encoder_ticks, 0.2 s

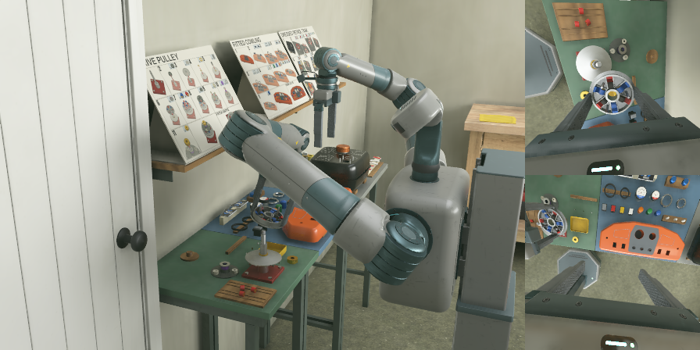R joints 149 63 -113 108 -56 111 -133, 432 -404 1154, 0 0 -100, 0 -100 0, 128. L joints 119 -4 -102 99 -80 76 11, 521 -151 966, 30 0 -95, 95 0 30, 94. Torso joints 580. Camera -115 1371 1632, 38 -87 -31, -92 -40 0
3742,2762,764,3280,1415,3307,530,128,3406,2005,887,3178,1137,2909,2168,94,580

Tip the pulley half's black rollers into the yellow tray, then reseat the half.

3742,2762,764,3280,1415,3307,530,128,3427,1949,833,3187,1042,2865,2596,84,580
